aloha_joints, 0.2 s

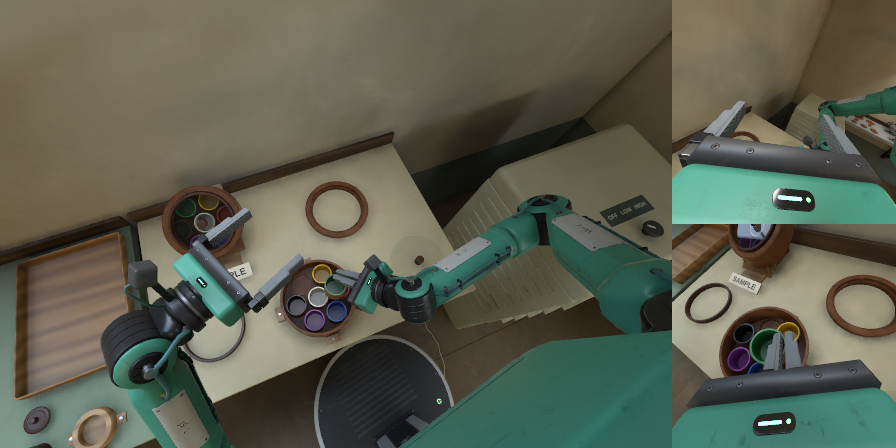R joints 38 35 -88 129 -8 -70 -113, 427 -7 139, 67 40 -62, 51 -86 0, 5. L joints 15 19 1 133 -92 72 -21, 468 109 443, 29 -96 -7, -95 -29 13, 110. Torso joints 787. Camera 279 116 871, 34 -23 -91, -50 -86 3
[0.267, 0.337, 0.012, 2.316, -1.607, 1.263, -0.364, 1.00, 0.655, 0.604, -1.533, 2.245, -0.134, -1.225, -1.974, 0.05, 0.787]

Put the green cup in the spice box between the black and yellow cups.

[0.266, 0.338, 0.013, 2.318, -1.606, 1.263, -0.364, 1.00, 0.701, 0.541, -1.528, 2.160, -0.072, -1.173, -2.007, 0.00, 0.787]
